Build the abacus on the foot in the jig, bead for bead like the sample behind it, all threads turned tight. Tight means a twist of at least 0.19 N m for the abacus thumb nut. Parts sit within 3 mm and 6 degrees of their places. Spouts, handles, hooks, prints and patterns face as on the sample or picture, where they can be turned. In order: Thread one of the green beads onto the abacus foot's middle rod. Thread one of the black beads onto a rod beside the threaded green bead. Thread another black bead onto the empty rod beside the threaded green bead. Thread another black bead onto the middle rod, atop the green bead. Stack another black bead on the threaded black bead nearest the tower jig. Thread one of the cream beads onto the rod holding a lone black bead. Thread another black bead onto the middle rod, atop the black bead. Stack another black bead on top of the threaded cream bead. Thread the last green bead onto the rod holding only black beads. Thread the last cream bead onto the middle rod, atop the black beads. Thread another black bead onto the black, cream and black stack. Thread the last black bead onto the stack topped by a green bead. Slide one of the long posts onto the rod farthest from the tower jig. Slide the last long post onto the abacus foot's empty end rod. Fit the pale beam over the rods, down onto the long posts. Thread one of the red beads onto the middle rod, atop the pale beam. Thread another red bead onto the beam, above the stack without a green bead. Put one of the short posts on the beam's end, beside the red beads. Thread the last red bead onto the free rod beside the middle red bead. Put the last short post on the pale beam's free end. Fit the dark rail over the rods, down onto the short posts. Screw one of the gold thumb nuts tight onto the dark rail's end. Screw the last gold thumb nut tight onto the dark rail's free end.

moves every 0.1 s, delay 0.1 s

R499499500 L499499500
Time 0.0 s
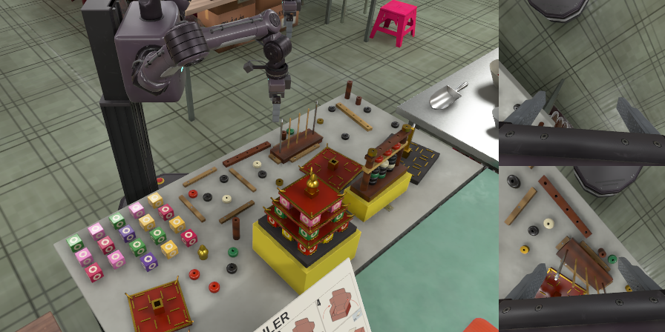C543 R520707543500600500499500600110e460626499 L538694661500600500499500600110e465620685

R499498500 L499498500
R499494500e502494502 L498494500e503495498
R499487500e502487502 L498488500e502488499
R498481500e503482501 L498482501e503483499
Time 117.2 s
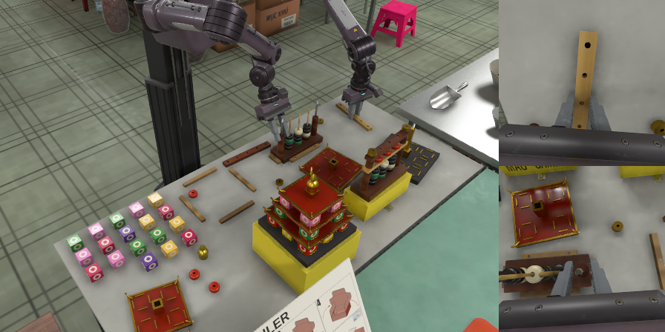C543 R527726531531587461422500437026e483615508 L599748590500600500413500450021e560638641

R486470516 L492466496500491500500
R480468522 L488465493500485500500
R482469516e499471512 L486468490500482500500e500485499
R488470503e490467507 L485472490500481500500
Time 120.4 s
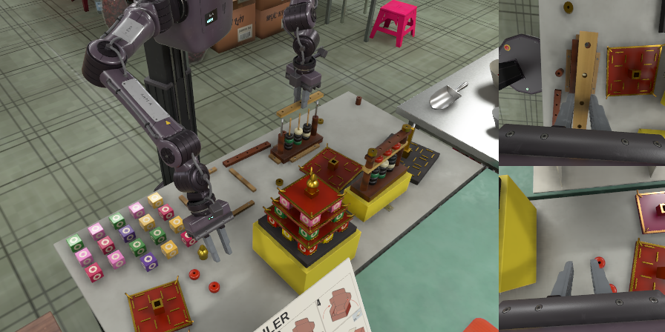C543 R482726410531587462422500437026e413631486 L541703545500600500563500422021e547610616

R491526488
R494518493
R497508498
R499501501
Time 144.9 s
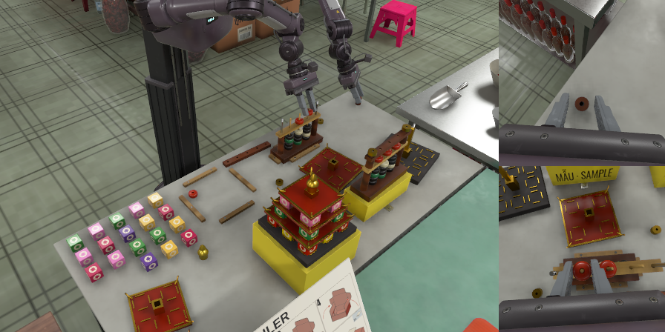C543 R551716550531586461422500437027e496609529 L610743612546587482465500406038e557635682

R498508500
hold
hold
hold
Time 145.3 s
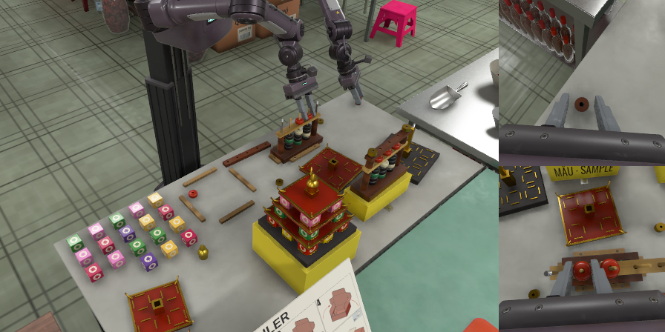C543 R551719550532586461422500437027e497612530 L610743612546587482465500406038e557635681

R499499499500500500510 L499499500500500499462
R499499499500500500504
L498499500500500500500
hold
hold
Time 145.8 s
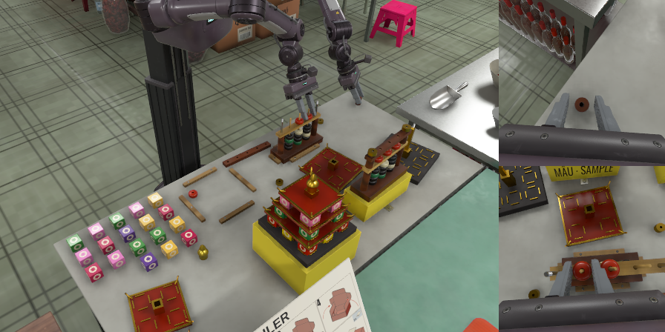C543 R551719550532586461422500437036e497612530 L610743613547587482465500406032e557635681

hold
hold
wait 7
R498488500 L497487498500501500500
R498474499 L493474494500502500500
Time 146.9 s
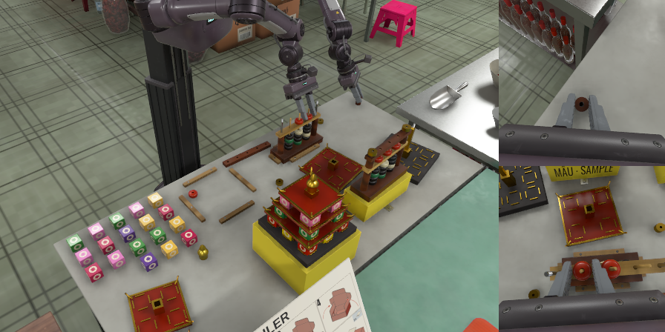C543 R551719550532586461422500437031e497612530 L610743612547587482465500406020e557635681

R494463492501498500500 L485465484500504500500
R488459483501496500500e477470479 L477463475500507500500
R479467472501491500500 L472464468500509500500
R471481464500487501500 L469467465500510500500
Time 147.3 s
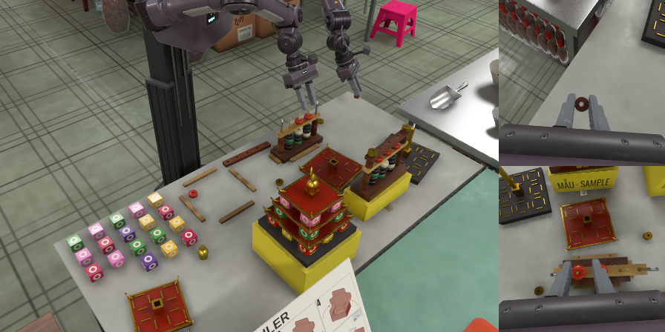C543 R549705547533587463424500434031e490602524 L604730606545587479459500409020e557630684

R466493460500485501500 L468470464501510500500
R463501462501484501500 L468471464501510500500
R462507465501484501500e439514451 L468472464500510500500e506487479
R461511466501484501500e433522455 L468471465499510500500e505486477
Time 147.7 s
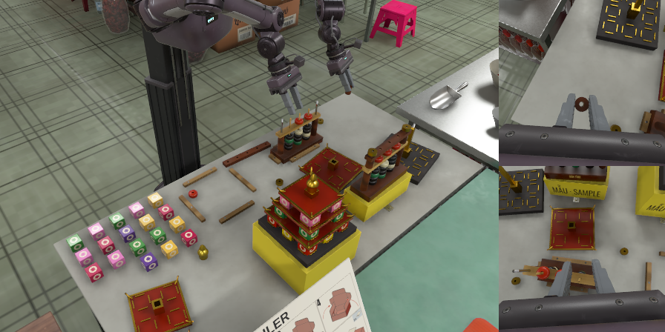C543 R535700530539587471441500419031e469597504 L591717591542587473445500416020e558626679

R459514466501484502500 L467471466500511500500
R459515467500484501500 L466472465500511500500
R459517469500483501500 L465474465500510500500
R459519471500483501500 L465477465500509500500
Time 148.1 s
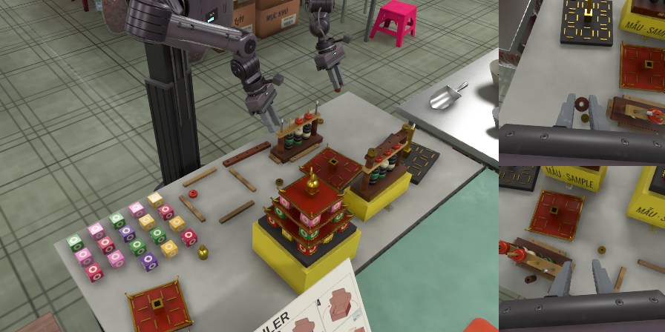C543 R518706516543588482462500408031e436607488 L577704575537586466432500426020e560620669

R460520473500484501500 L467484467500509500500e501491466
R460521476500484501500 L469492471500507500500e500494468
R460521478500483501500 L476500478500504501500e499498472
R457523478500483502500e449534528 L484504485
